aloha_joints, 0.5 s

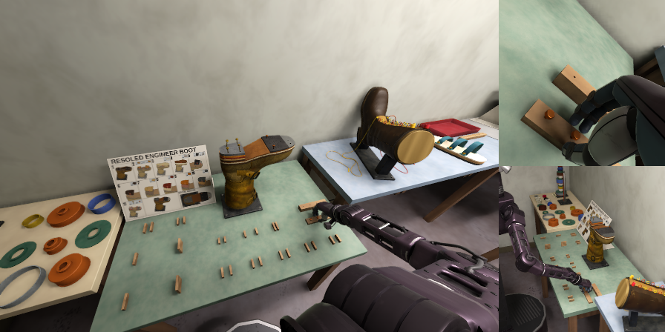R joints -36 60 12 86 58 -21 10, 330 -517 23, 7 -1 -100, 96 -26 7, 17, tips 13 24 104, 20 54 106, 5 54 105, -8 34 55, -18 33 50. Torso joints 632. Base. Camera 123 -46 682, 66 -38 -65, -50 -87 0
[-0.633, 1.048, 0.207, 1.497, 1.019, -0.373, 0.168, 0.22, 0.013, 0.024, 0.104, 0.020, 0.054, 0.106, 0.005, 0.054, 0.105, -0.008, 0.034, 0.055, -0.018, 0.033, 0.050, 0.632, 0.000, 0.000, 0.000]

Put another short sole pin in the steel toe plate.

[-0.634, 1.048, 0.208, 1.498, 1.017, -0.374, 0.169, 0.06, 0.013, 0.030, 0.104, 0.020, 0.047, 0.106, 0.005, 0.047, 0.105, -0.008, 0.034, 0.054, -0.017, 0.033, 0.049, 0.632, 0.000, 0.000, 0.000]
